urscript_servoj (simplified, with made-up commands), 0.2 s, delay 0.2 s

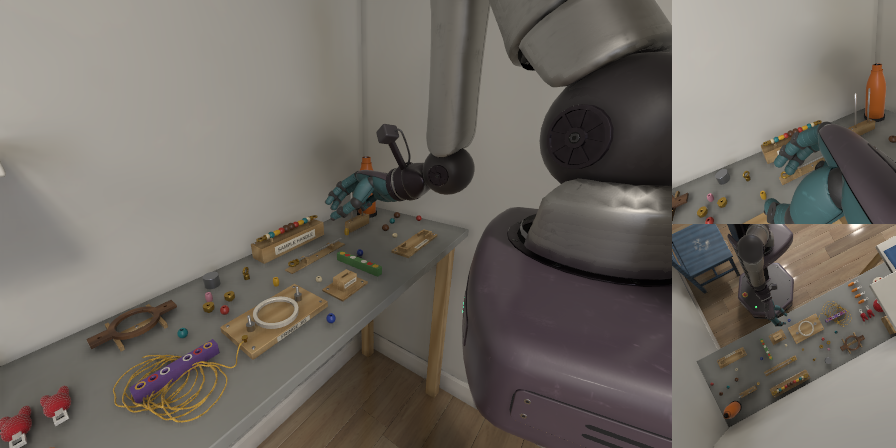R joints 42 39 -2 140 -31 -67 58, 438 -171 250, 70 35 -62, 55 -81 17, 34, tips 15 22 124, 24 71 125, 6 71 125, -10 40 66, -22 39 60. Torso joints 811. Base. Camera 139 349 468, 46 -80 -39, -88 -48 -5
servoj([0.7275, 0.6884, -0.0429, 2.4429, -0.5402, -1.1768, 1.0141])
rq_move(163)
set_thumb([0.015, 0.022, 0.124])
set_index([0.024, 0.071, 0.125])
set_middle([0.006, 0.071, 0.125])
set_ring([-0.010, 0.040, 0.066])
set_little([-0.022, 0.039, 0.060])
set_torso([0.811])
set_base([0.000, 0.000, 0.0000])

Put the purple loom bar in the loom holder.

servoj([0.4930, 0.8067, 0.0555, 2.3256, -0.4037, -1.0430, 0.8678])
rq_move(164)
set_index([0.024, 0.072, 0.125])
set_middle([0.006, 0.072, 0.125])
set_ring([-0.010, 0.040, 0.065])
set_little([-0.021, 0.039, 0.060])
